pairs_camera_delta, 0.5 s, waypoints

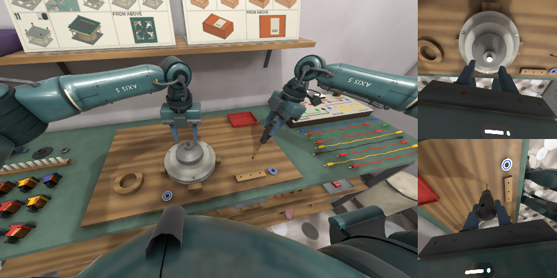R 222 -38 508, -24 73 64, 21 68 -70, 34. L -78 -5 472, 0 72 69, 100 -2 2, 52. Base. Camera 516, 0 -71 -70

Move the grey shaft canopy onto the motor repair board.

R: position x=+0 y=+0 z=+1 rotation rx=+1.6 ry=+3.5 rz=-3.7 grip=-4 | L: position x=+3 y=+2 z=+14 rotation rx=+0.3 ry=-0.2 rz=-0.2 | base forward=+0 left=+0 turn_left=+0.0
